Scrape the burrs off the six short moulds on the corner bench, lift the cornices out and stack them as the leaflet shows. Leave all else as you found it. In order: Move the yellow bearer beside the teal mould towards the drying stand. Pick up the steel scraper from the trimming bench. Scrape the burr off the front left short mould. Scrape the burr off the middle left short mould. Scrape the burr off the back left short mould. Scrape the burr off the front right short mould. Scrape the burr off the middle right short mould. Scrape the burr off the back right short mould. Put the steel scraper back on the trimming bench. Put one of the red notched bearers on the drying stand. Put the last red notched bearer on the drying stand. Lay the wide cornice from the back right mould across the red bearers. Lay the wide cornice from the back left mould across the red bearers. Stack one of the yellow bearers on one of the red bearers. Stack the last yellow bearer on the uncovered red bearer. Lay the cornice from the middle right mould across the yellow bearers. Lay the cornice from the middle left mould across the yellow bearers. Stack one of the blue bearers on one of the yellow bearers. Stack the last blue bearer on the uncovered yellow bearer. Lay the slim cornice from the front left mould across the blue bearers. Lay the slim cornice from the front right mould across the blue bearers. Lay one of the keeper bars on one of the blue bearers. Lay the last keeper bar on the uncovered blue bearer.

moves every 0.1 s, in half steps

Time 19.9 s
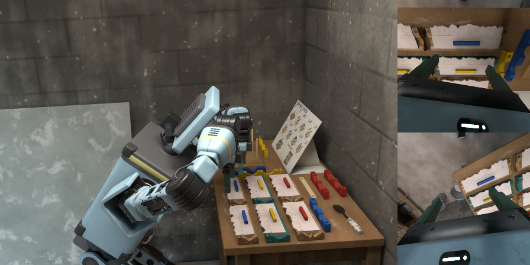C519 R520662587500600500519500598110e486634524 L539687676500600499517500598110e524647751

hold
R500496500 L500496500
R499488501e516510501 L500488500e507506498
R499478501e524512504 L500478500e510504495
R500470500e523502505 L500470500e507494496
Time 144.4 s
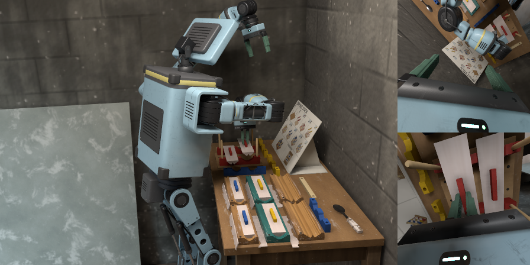C519 R552696775501599485400500496012e578633711 L568575749524596485443527578110e507562803

R497544500
R500542500e496516502
R500534500
R500524500500500500512
R500512500
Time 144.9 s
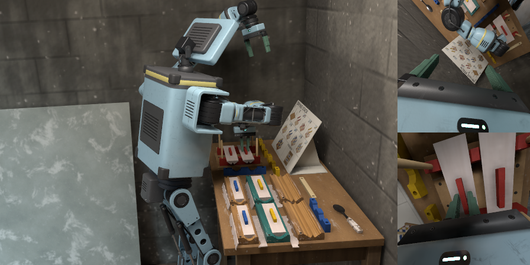C519 R552705775501599485400500496024e576638711 L568575749524596485443527578110e507562803

hold
hold
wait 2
R501474499
R507444498500500500516
R523422497
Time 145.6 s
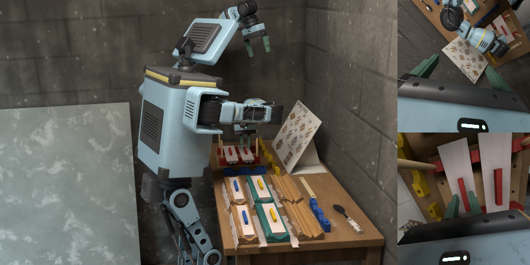C519 R553699775501599486400500496027e577635711 L568575749524596485443527578110e507562803

R544416492
R572442485
R594478479e523476461
R601506469e521490454
R595518458500498500500e523500447
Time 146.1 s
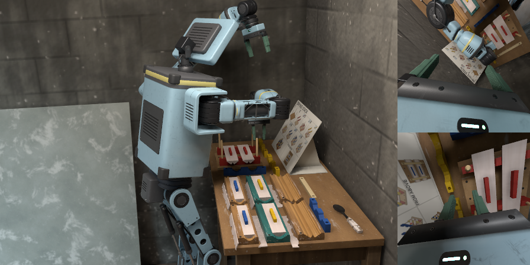C519 R573688769501599486400500496040e583627702 L568575749524596485443527578110e507562803

R573526434e526506429
R547530415e524510413
R525540416
R511554430
R502554458500498500500
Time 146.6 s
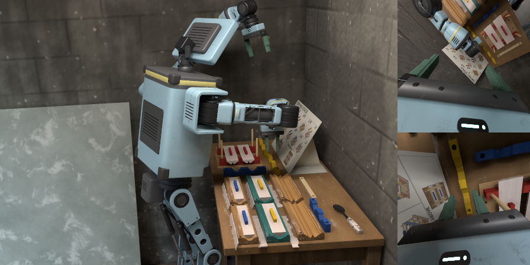C519 R584698749501599486400500495040e588631682 L568575749524596485443527578110e507562803

R501540484
R500522497500500500500
R500508500
hold
hold
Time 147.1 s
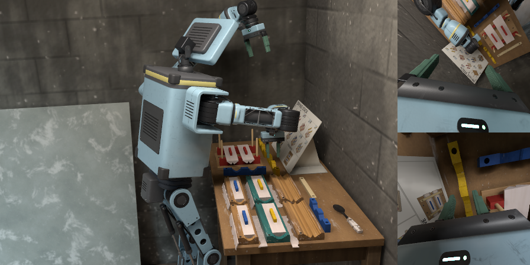C519 R585704747501599486400500495040e588634680 L568575749524596485443527578110e507562803

R500516500
R501534499500502500500
R501546496
R500548494
R500540494
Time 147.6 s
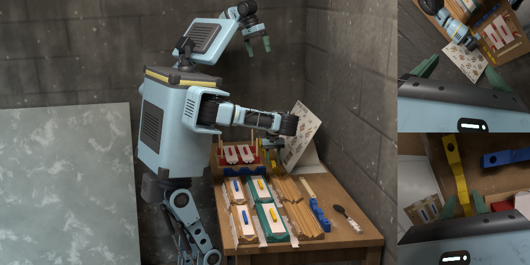C519 R585714746501599486400500496040e587639680 L568575749524596485443527578110e507562803

R498528496
R499514499
hold
hold
R500500500500500500460
hold
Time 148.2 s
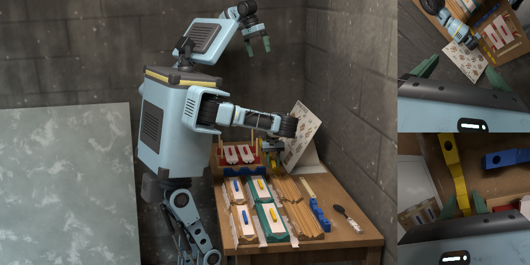C519 R585717746501599486400500496033e586641680 L568575749524596485443527578110e507562803

hold
hold
hold
hold
R500476500e506482500
R501448501e510468495
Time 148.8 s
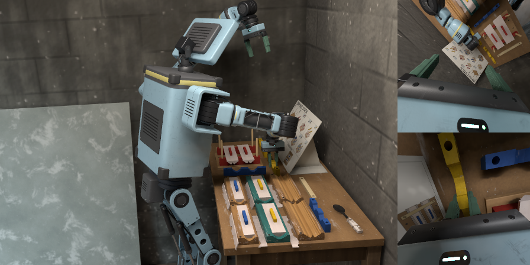C519 R585715746501599486400500495020e586640680 L568575749524596485443527578110e507562803

R502420504500502500500e511458494
R499404504500504500500e511454497
R499396510500506500500e509450503
R498398517499510501500e505450513
R495406531499518501500
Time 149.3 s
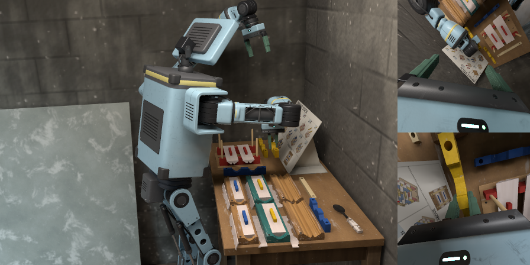C519 R584689748500599487400500501020e589627680 L568574749525596485443527578110e507562803

R494420541500524500500
R491448550499530499500
R490474554500534500500
R482490551500534500500
R477490547500536500500
